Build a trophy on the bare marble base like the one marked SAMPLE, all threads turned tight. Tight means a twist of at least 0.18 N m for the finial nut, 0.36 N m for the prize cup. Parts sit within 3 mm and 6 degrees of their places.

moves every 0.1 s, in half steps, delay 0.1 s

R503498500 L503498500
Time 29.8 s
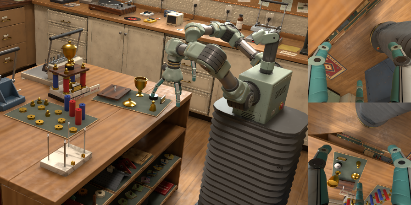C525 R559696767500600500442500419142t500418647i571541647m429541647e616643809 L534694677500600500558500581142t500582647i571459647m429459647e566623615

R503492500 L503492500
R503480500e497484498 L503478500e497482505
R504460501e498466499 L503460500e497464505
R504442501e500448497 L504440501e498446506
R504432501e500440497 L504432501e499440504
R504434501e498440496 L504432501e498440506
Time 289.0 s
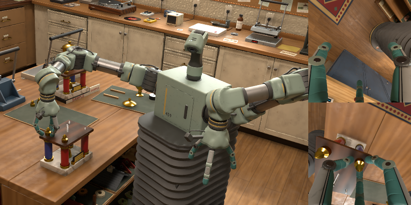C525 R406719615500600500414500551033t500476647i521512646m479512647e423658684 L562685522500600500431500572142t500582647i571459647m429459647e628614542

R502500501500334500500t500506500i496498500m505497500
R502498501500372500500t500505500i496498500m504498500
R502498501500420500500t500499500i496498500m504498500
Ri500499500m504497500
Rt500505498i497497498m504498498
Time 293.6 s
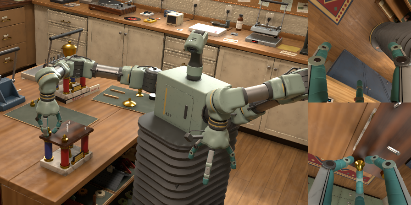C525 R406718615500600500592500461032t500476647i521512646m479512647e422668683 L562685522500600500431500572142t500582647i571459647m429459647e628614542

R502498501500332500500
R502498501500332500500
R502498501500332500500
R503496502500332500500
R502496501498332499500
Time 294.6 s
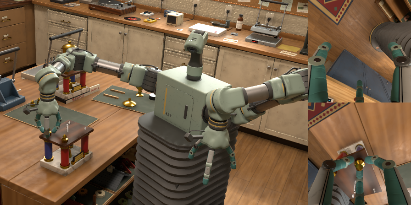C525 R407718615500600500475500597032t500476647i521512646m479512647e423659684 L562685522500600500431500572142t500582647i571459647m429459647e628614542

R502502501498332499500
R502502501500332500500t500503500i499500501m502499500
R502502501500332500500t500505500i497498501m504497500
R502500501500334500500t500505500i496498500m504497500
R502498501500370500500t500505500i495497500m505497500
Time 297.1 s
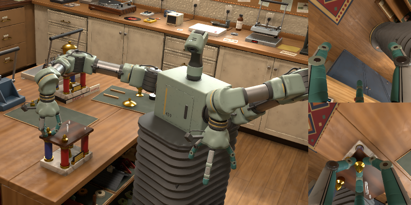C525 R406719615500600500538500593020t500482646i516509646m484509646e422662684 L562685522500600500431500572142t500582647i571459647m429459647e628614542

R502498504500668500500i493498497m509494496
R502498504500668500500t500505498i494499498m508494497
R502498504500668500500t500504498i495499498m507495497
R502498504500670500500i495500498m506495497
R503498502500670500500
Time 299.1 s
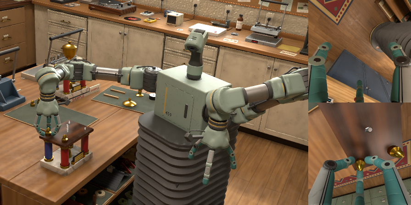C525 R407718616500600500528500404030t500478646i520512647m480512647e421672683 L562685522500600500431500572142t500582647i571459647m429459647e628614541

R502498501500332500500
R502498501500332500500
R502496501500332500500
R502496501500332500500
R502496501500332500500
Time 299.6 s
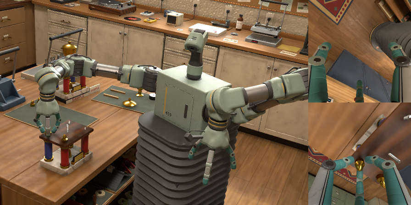C525 R406718615500600500598500482032t500476646i521512647m479513647e422667684 L562685522500600500431500572142t500582647i571459647m429459647e628614541

R502496501500332500500
R502498501498332499500
R502498501498332499500
R500498503498332499500
R500498503499332502500
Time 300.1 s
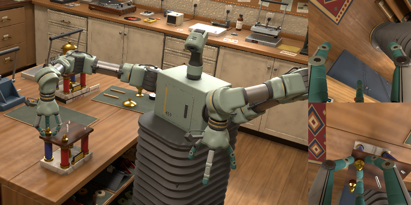C525 R406718615500600500559500581032t500476646i521512647m479513647e422662684 L562685522500600500431500572142t500582647i571459647m429459647e628614541

R500496503499332502500
R502498501499332502500
R502498501500332500500
R502500501500332500500
R502502501500332500500
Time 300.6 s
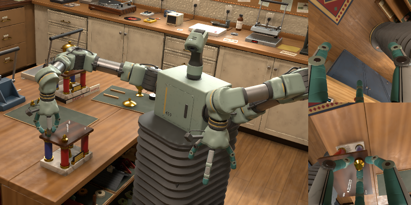C525 R406718615500600500454500589032t500476646i521512647m479513647e423658684 L562685522500600500431500572142t500582647i571459647m429459647e628614541

R502504501500332500500t500502500i498498500m503498500
R502502501500332500500t500505500i495497500m505497500
R502500501500334500500m505497500
R502498501500370500500t500505500i495497499m505497499
R502498501500420500500t500505500i495497500m505497500
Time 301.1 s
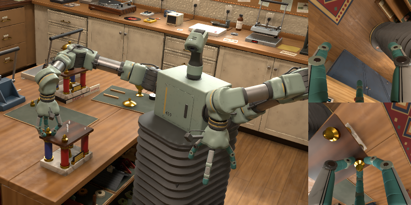C525 R406719615500600500400500498024t500480646i517510647m483510647e423655684 L562685522500600500431500572142t500582647i571459647m429459647e628614541

Rt500499500i500499500m505497500
Rt500502499i497497498m503498498
R502500504500496500500t500506497i493494495m507496495
Rt500508497i491493495m508495495
R503498502500502500500t500505498i494494497m505497498
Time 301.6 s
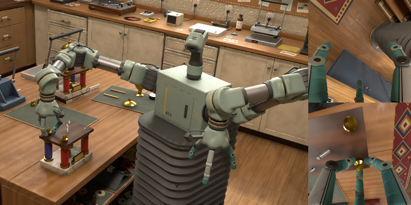C525 R406719615500600500407500464021t500481647i516511647m485509647e423654684 L562685522500600500431500572142t500582647i571459647m429459647e628614541

R503496502500540500500t500505498m505497498
R502496504500588500500t500506498i493494497m506496497
R502498504500632500500i492493496m507495496
R503498502500654500500t500505498i492495496m506494497
R503498502500664500500m504495498
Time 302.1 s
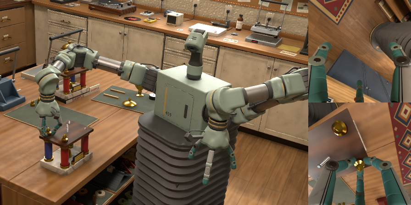C525 R406719615500600500400500497020t500481647i516509647m486510646e423655684 L562685522500600500431500572142t500582647i571459647m429459647e629614541

R503498502500666500500m504494497
R503496502500668500500t500506497i491496496m506494496
R503496502500668500500i490495496m506493496
R503496502500670500500t500507497
R502496501500670500500t500506498i492497497m504495498
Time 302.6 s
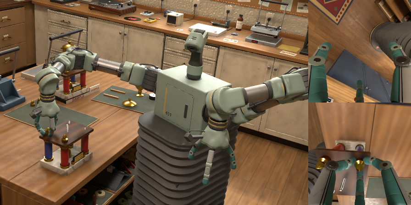C525 R407719616500600500451500587020t500481646i516509647m486509646e423659684 L562685522500600500431500572142t500582647i571459647m429459647e629614541

R503496500500668500500i491496496m505494497
R503498500500668500500t500507497m506494496
R502498501500668500500
R502496501500668500500
R500496500500668500500t500506498i493496497m505495497
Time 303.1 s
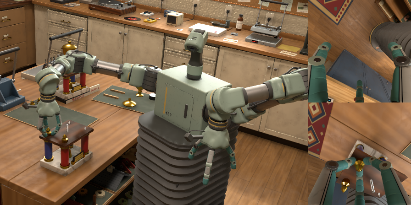C525 R407719615500600500557500582020t500481647i515509647m486509646e422663684 L562685522500600500431500572142t500582647i571459647m429459647e629614541

R500496500500670500500t500507497m506494496
R500496500500670500500i492495496m507494496
R500496500500670500500
R499496502500668500500m507493496
R499496502500668500500
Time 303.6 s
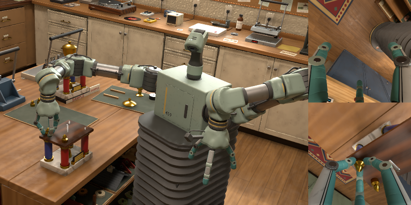C525 R407719615500600500599500485020t500481646i515510647m485509646e422667684 L562685522500600500431500572142t500582647i571459647m429459647e629614541

R500496503500668500500
R500496503500668500500
R500496503500668500500
R499496504500668500500
R499496504500670500500
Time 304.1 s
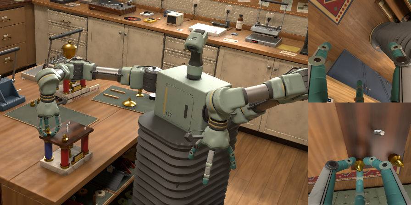C525 R407719615500600500530500405020t500481646i515510647m485509646e421673683 L562685521500600500431500572142t500582647i571459647m429459647e629614541

R499496504500664500500t500506498i493496497m506494497
R500494503500592500500t500502499i497498499m502497499
R500490503500498500500t500499500i500501500m499500500
R503488502500414500500t500498500i501501500m498501500
R503490502500368500500t500497500i502501500m497501500
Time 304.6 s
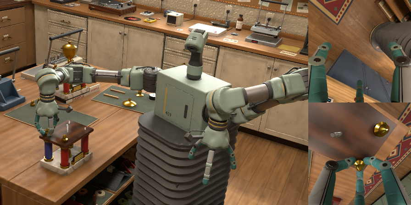C525 R406719615500600500451500413022t500480647i516510647m485510647e421677682 L562685522500600500431500572142t500582647i571459647m429459647e629614541

R503494502500350500500t500496499i503501499m496502499
R503496502500344500500t500497500i503501499m497502500
R502498501500344500500m497502500
R502498501500344500500i502500500
R500498503500344500500
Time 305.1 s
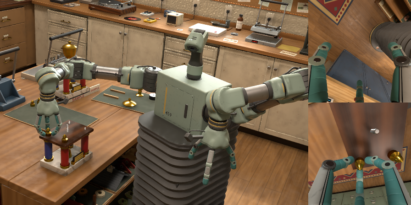C525 R407718615500600500541500409031t500476646i520512646m480512646e421671683 L562685522500600500431500572142t500582647i571459647m429459647e628614541

R502496504500342500500i501500500
R502496504500342500500
R503498502500342500500
R502498501500344500500
R502498501500344500500
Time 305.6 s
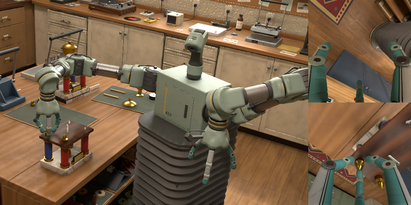C525 R407718615500600500599500490032t500476647i521512646m479513647e422666684 L562685522500600500431500572142t500582647i571459647m429459647e628614541

R502498501500342500500
R502496501498342499500
R502496501498342499500
R502496501500344500500
R502498501499344502500
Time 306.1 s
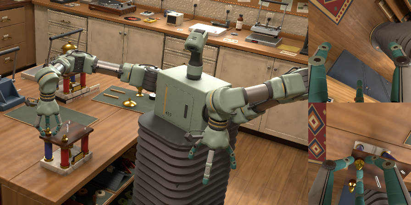C525 R407718615500600500559500581033t500476647i521512647m479513647e422662684 L562685522500600500431500572142t500582647i571459647m429459647e628614541

R502498501500342500500
R500500503500342500500
R500500503500342500500
R500502503500344500500
R502502501498344499500t500503500i498499500m502498500
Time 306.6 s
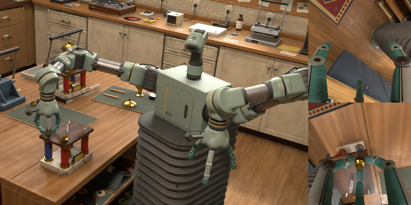C525 R407718615500600500460500592033t500476647i521512647m479513647e423658684 L562685522500600500431500572142t500582647i571459647m429459647e628614541

R502502501500342500500t500505500i496497500m504497500
R502500501500346500500t500505500m504497500
R502498501500380500500t500505500i496497500m504497500
R502498501500426500500t500500499i496498500m505497500
Ri499500500
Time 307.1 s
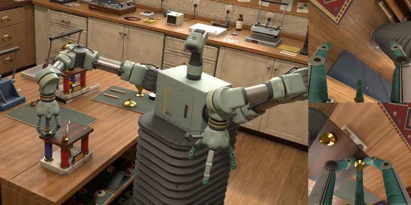C525 R407719615500600500401500516023t500480647i518510647m483510647e423655684 L562685522500600500431500572142t500582647i571459647m429459647e628614541

Rt500504498i497498498m503499498
Rt500507498i494496496m506498496
Rt500506499i494497497m505498497
R502496501500502500500i494496498m506498498
R502496501500540500500
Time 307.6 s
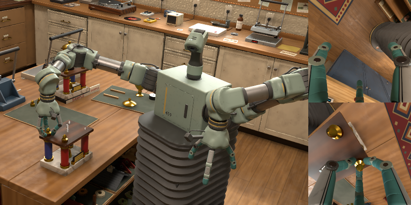C525 R407719615500600500400500501021t500482646i516510646m484508646e423655684 L562685522500600500431500572142t500582647i571459647m429459647e628614541

R502498501500588500500m506498497
R502498501500630500500t500505498m506497497
R502498501500654500500
R502498501500662500500i493497497
R502498501500666500500t500506497i492497496m506497497
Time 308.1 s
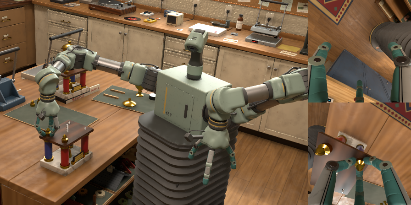C525 R407719615501600500421500561020t500482647i516509647m484509646e423657684 L562685522500600500431500572142t500582647i571459647m429459647e628614541

R502498501500668500500m507496497
R502498501500668500500t500507497i491496496m508496496
R502496501500668500500
R502496501500668500500
R502496501500668500500
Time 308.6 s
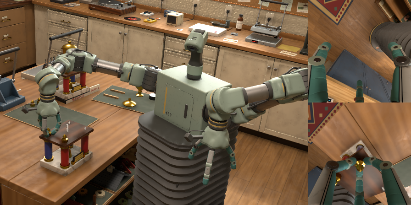C525 R407719615500600500519500598020t500482646i516510646m484509646e422661684 L562685522500600500431500572142t500582647i571459647m429459647e628614541

R500498503500668500500
R503498502500668500500
R503498502500668500500
R502498501501668498500
R502498501501668498500
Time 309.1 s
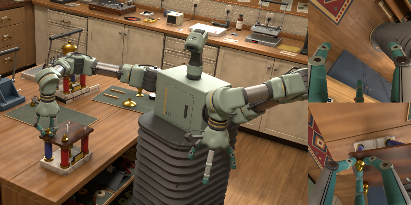C525 R407719615500600499597500526020t500482646i516510646m485508646e422665684 L562685522500600500431500572142t500582647i571459647m429459647e629614541

R502498501501668498500
R503498502500668500500
R503498502500668500500
R503496502500662500500t500506498i492498497m506496498
R503494502500588500500t500503499i496500499m502498499
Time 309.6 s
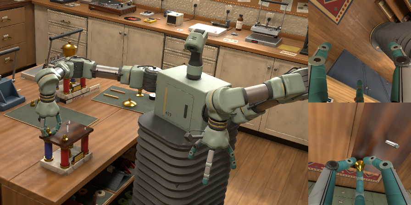C525 R406719615500600500566500425020t500482646i517508646m485510646e421670683 L562685522500600500431500572142t500582647i571459647m429459647e629614541

R500490500500492500500t500499500i500502500m499498500
R500490500500408500500t500498499i502502500m498498499
R502494501500362500500t500497500i503502500m497499500
R502498501500344500500t500497500i503502500m496501500
R503502502500338500500t500499500i497499500m502499500
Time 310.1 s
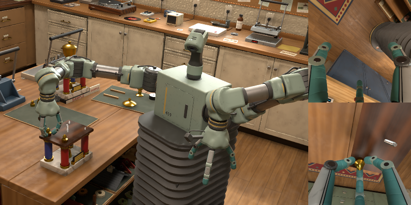C525 R407719615500600500580500439026t500479646i519511647m483510647e422669683 L562685522500600500431500572142t500582647i571459647m429459647e628614541

R503502502500336500500i495497500m504497500
R500500503500338500500
R500498503500374500500i500499500m505497500
R500498503498422499500t500502499i496498498m503499498
Rt500505498i492495496m508497496
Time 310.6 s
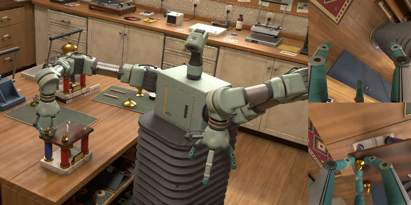C525 R407719615500600500594500535024t500478646i517510647m483507648e422665684 L562685522500600500431500572142t500582647i571459647m429459647e628614541

Rt500506498i490494495m510497495
R500498503499496502500t500504499i493495496m508497496
Rt500504499i492495496m509497496
Ri492494496m510497496
Rt500506498i491493495m512496495
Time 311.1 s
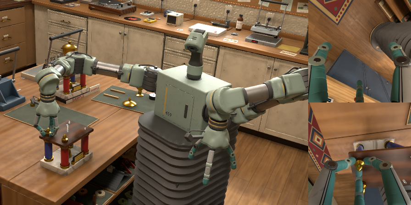C525 R407719615500600500590500543021t500481646i515510646m484507647e422664684 L562685522500600500431500572142t500582647i571459647m429459647e628614541

Rt500514493i480487487m522490487
Rt500524486i469481475m533483475
Rt500527483i465479470m536481469
R499496502500504500500
R499494502500532500500m536482470
R499494502500570500500
R499494502500574500500
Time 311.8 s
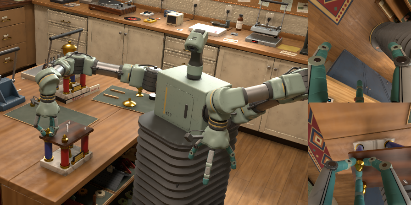C525 R407720615500600500591500541018t500482645i514510646m485507646e422664684 L562685522500600500431500572142t500582647i571459647m429459647e628614541

R500494503500556500500
hold
hold
hold
R499494504499502502500m534482471
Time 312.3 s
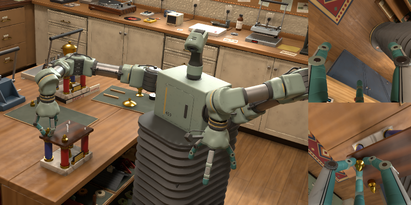C525 R407720615501600500600499510017t500482645i515508646m486507645e422666684 L562685521500600500431500572142t500582647i571459647m429459647e629614541

R499494504499504502500
R499494504499524502500
R499494504500550500500i464482471m534481471
R499494504500554500500
R499494504500540500500
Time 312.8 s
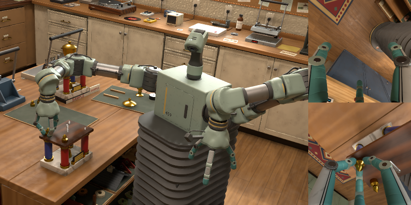C525 R407720615500600500600500501017t500482645i516507646m486507645e422666684 L562685521500600500431500572142t500582647i571459647m429459647e629614541

hold
Ri463483471
hold
hold
R501494506499532502500
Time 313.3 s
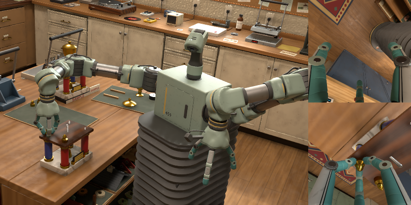C525 R407720615501600500599499484017t500483645i516508646m486507645e422667684 L562685521500600500431500572142t500582647i571459647m429459647e629614541

R501494506499556502500i462484471
R501494506500556500500
R502494504500538500500
hold
hold
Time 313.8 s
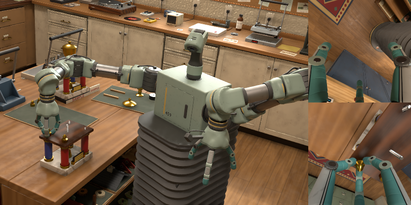C525 R407720615500600500592499461017t500483645i516508646m486507645e422668684 L562685521500600500431500572142t500582647i571459647m429459647e629614541

hold
hold
R502494504500522500500i462485471m533481472
R502494504500538500500
R502494504500538500500
Rt500520489i469488480m527485481
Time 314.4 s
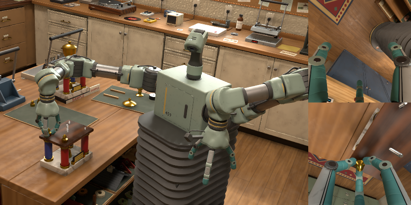C525 R406720615501600500588499453017t500483645i516508646m486507645e422668684 L562685522500600500431500572142t500582647i571459647m429459647e629614541

Rt500507497i488496495m510494495
R504492505t500499500i500501500m499500500
Rt500498500i501501500m498500500
Rt500497500i502502500m498500500
R503496502500502500500t500497500i503502500m498501499
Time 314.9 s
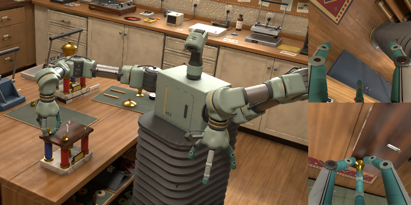C525 R407719615500600500583500444022t500480645i517509647m483509647e422669684 L562685522500600500431500572142t500582647i571459647m429459647e629614541

hold
Rt500500499
Rm500500499
Rt500501500
hold
R500482503
R500456507500498503500
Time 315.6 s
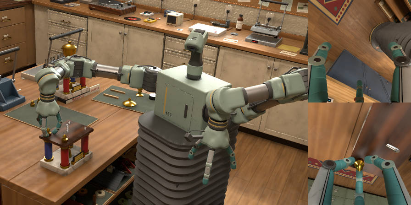C525 R407719615501600500582500443027t500479645i520511647m481510645e422669684 L562685522500600500431500572142t500582647i571459647m429459647e628614541

R493428520500492503500
R486410537504484505500t500499501i501501500m498502501
R476416566507472505500t500505502i495498500m502500501
R464438597511460508500t500505501i495498500
R453466626513448509500i495498500m503499501
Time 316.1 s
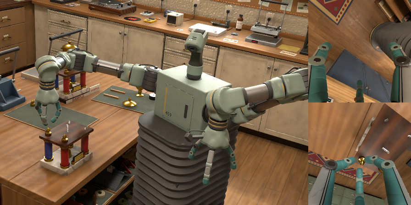C525 R404706621498600502587503451025t500481647i519510647m481510646e423661686 L562685522500600500431500572142t500582647i571459647m429459647e628614541

R445492647516438512500t500503500i495498500m504498500
R442508659519432511500i496498500m504498500
R439516663522430511500t500503499i496498498m504498498
R438520664523430509500t500509496i488493494m511493494
R438520664526430508500t500502499i497498499m503498499
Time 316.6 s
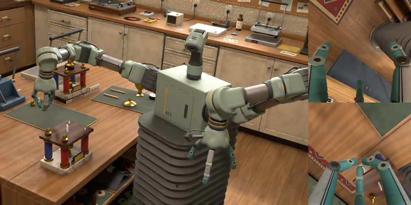C525 R393705650488599510599513491012t500486646i512507646m487508646e427658705 L562685522500600500431500572142t500582647i571459647m429459647e628614541

R438524664527430507500t500504498i494496497m506496497
R439530663528430505500t500495502i506503503m496503503
R442542659529432504500t500496502
R443552658530434502500
R442560655532436500500
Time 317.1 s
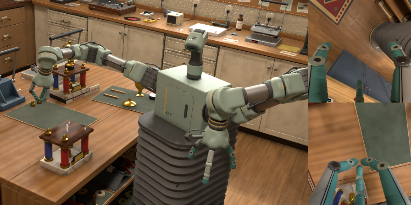C525 R380711681478596519592513538010t500486646i511506646m489507646e435663724 L562685522500600500431500572142t500582647i571459647m429459647e628614541

R443564653533438501500
R445568652534438500500
R445568652536440498500
R445568652537440496500
R445568652537442496500
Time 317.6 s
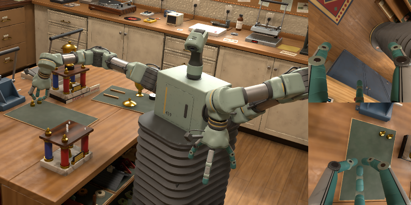C525 R369725711469591529568500573012t500486646i513507646m488507646e443672735 L561685522500600500431500572142t500582647i571459647m429459647e628614541

R446568650537442496500
R448568647536444494500
R451564632533450494500
R462556610528460495500
R472540578521472498500
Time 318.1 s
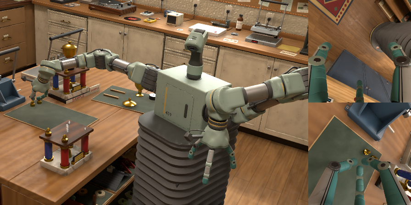C525 R358738739461584537537478590012t500486646i513507646m488507646e447676740 L561685522500600500431500572142t500582647i571459647m429459647e628614541

R486522544
R493508520
hold
hold
hold
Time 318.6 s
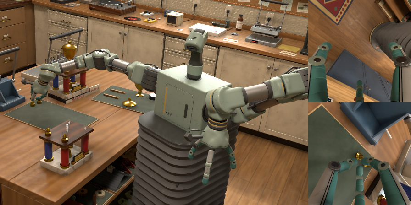C525 R355743747458582539528471592012t500486646i513507646m488507646e447676739 L561685522500600500431500572142t500582647i571459647m429459647e628614541

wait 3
R505494496
hold
hold
R503494500500498500500
R503496500
